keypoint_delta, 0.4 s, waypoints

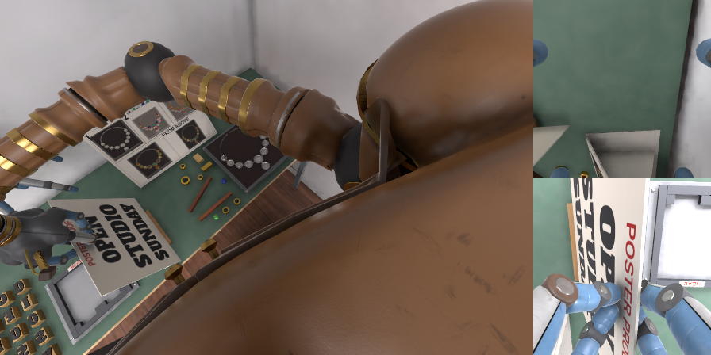R -508 582 58, 1 100 0, -100 1 -2, 6, tips 0 -15 176, 11 0 179, 0 11 179, -15 -3 175. L -755 644 241, 15 98 14, -99 13 10, 190, tips 0 105 179, 105 0 179, 0 -105 179, -105 0 179. Base. Camera 811, 0 92 40, 100 -1 0

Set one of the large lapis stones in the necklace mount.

R490510489491500499504499499t502502499i481497488m499484490r503509499 L500500500505499500496501501t500500500i500500501m500500501r500500501 B500500500
